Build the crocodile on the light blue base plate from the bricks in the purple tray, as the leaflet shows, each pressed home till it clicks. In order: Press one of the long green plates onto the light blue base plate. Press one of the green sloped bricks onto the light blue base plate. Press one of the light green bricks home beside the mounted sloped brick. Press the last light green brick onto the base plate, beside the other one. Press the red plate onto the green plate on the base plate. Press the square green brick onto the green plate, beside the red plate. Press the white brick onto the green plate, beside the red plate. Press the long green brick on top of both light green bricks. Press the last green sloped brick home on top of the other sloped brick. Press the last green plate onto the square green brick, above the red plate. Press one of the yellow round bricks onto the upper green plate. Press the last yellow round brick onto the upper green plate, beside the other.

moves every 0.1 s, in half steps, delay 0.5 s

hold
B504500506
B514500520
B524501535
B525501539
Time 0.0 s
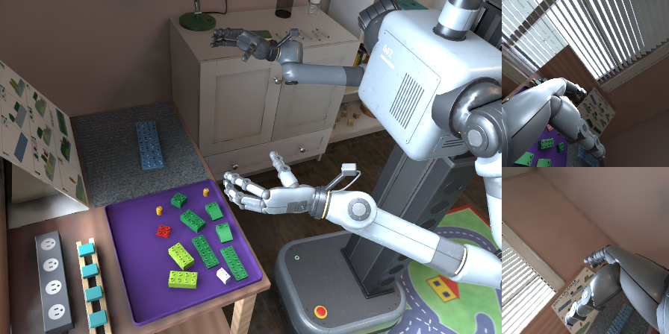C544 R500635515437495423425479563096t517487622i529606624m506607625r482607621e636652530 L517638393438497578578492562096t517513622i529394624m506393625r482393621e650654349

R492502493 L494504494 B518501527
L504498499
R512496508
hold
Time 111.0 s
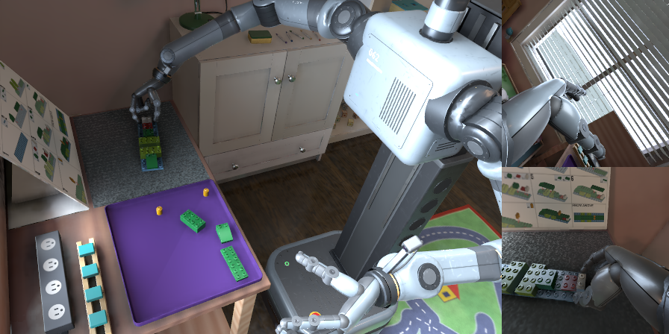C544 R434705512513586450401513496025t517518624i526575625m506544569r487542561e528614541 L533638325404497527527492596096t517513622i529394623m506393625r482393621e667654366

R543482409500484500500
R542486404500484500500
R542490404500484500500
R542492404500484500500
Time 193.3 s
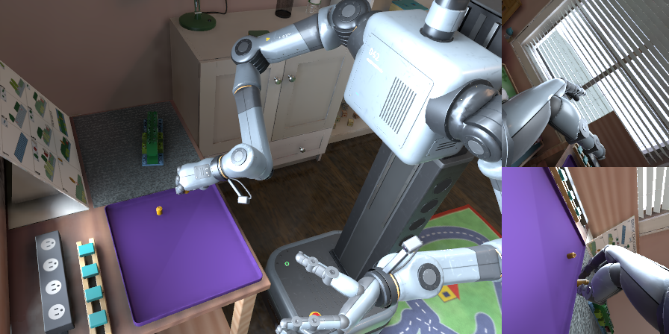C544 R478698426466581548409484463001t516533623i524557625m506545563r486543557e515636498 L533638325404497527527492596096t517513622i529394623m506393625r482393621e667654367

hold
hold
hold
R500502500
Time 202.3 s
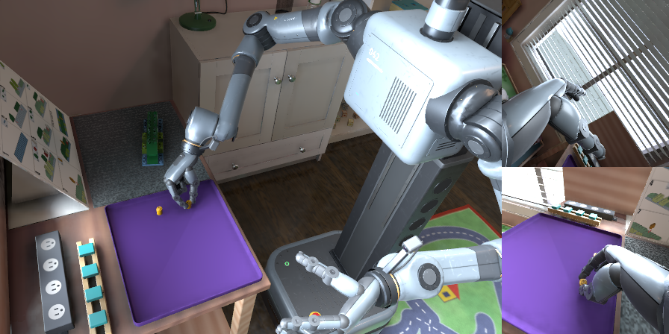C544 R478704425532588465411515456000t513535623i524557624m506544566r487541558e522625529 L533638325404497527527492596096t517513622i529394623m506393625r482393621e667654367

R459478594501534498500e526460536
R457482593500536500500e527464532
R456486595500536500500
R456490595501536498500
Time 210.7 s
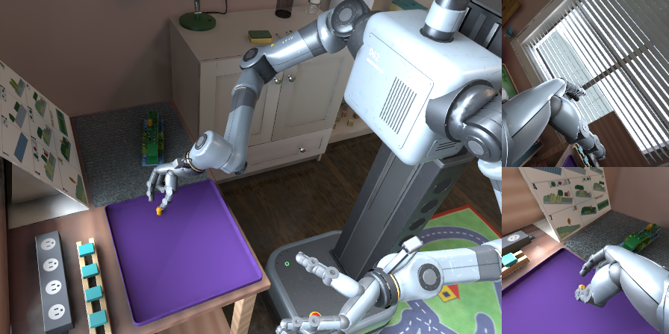C544 R461700418475586456431516570014t517526624i525567625m506544575r487540567e522644505 L533638325404497527527492596096t517513622i529394623m506393625r482393621e667654367

R503518503
R501522503
R502522501
R502518501
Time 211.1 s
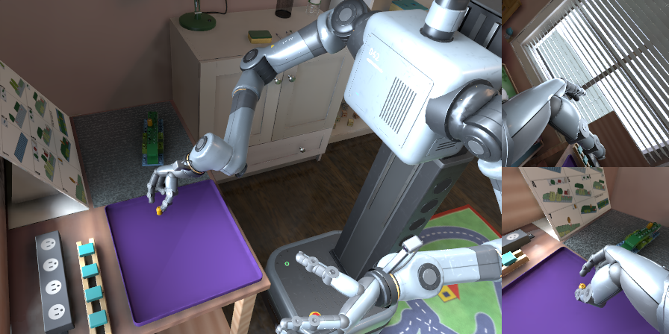C544 R461701418475586456431516570014t517526624i525567625m506544575r487540567e522644505 L533638325404497527527492596096t517513622i529394623m506393625r482393621e667654367

hold
R500502500
hold
hold
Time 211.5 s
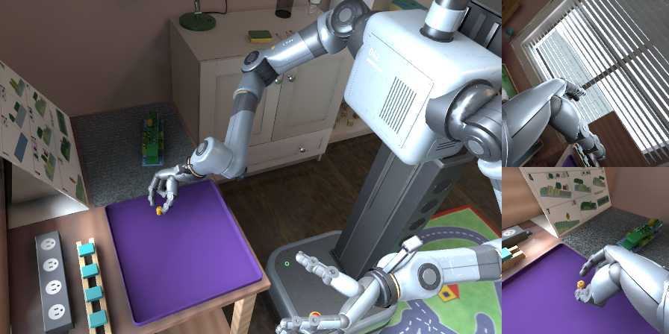C544 R461705419475586456431516570014t517526624i525567625m506544575r487540567e523645505 L533638325404497527527492596096t517513622i529394623m506393625r482393621e667654367

Rt500503500i500498500
Rt500505500i500496500
hold
Rt500504500i500496500
Rt500504500i500496500
Rt500504500i500496500
Rt500504500i500496500
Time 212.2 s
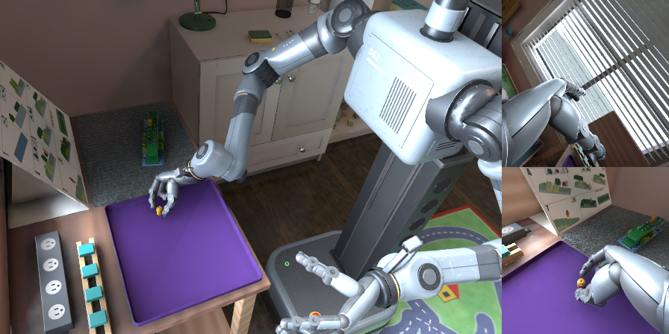C544 R461707419475586456431516570012t517527624i525566625m506544575r487540567e524646504 L533638325404497527527492596096t517513622i529394623m506393625r482393621e667654367

Rt500505498i500495498
Rt502516494i499484493m500500497r500500497
Rt503526488i498475487
Rt504528487i498473486m500500497r500500497
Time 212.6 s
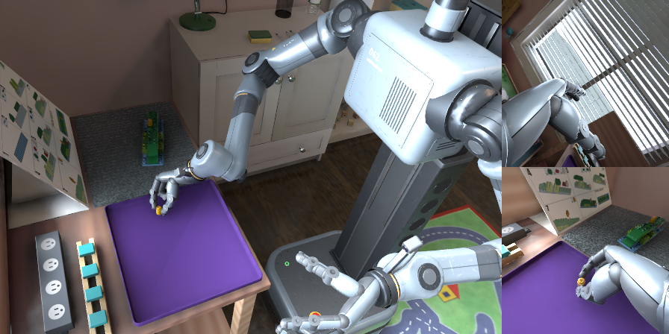C544 R461707419475586456431516570005t517531624i525562625m506544575r487540567e524646504 L533638325404497527527492596096t517513622i529394623m506393625r482393621e667654367

Rt506527488m500500497r500500497
Rm500500497r500500497
Ri498473486m500500497r500500497
Rt509525489m500500497r500500497
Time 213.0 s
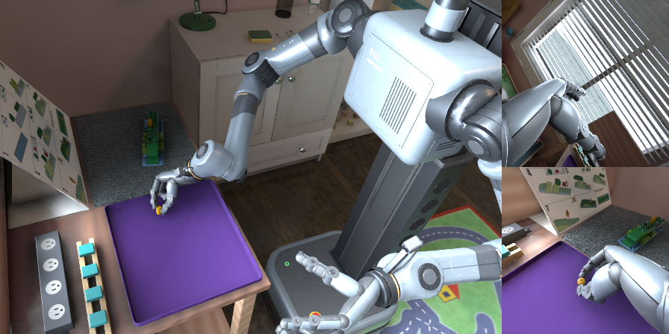C544 R461707419475586456431516570002t516534623i525560624m506544574r487540566e524646504 L533638325404497527527492596096t517513622i529394623m506393625r482393621e667654367

R500498500
R500482500t510525489m500500497r500501497
R499464504
R497450522500504500500m500500497e492480525
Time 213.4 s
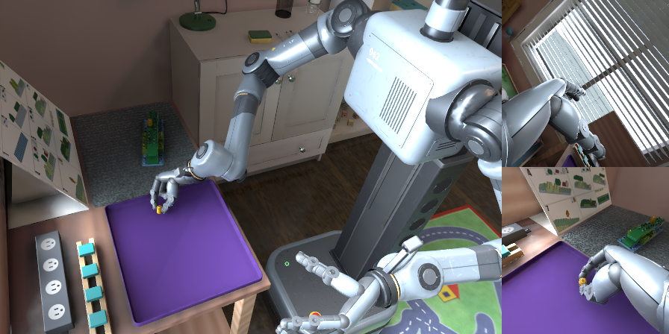C544 R461707419475586456431516570000t513537622i525559624m506544570r487540562e524646504 L533638325404497527527492596096t517513622i529394623m506393625r482393621e667654367

R495444547500512500500m500501498r500501499e495476540
R491446573498518499500e504478552
R490458589501520498500e512480561
R487466597500520500500e515478562
